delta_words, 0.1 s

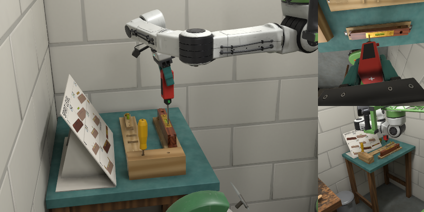R 20 498 1601, 22 97 6, -25 0 97, 46. Base. Camera 1549, -1 35 94, 100 3 0

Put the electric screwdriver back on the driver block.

R up 12 tipaway 0 close 16 B500500500
